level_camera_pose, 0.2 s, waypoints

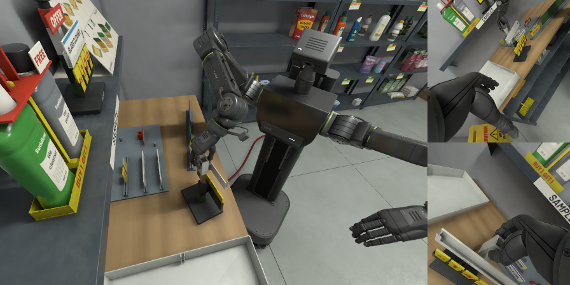R 2 510 428, 0 100 -2, -86 -1 -50, 20, tips 13 21 104, 20 53 106, 5 53 105, -8 35 47, -18 35 43. L 415 461 201, 0 100 -1, 100 0 -4, 81, tips 13 10 103, 18 -89 104, 3 -90 105, -11 -90 102, -24 -88 86. Base. Camera 1609, 5 70 72, 100 -7 0
R501628357500600498414499450020t500500500i500500500m500500500r500500500l500500500 L604615300500600499600500496081t500500500i500500500m500500500r500500500l500500500 B500500500

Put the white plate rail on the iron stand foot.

R501639357500600498414499450005t501512497i500495499m500495498
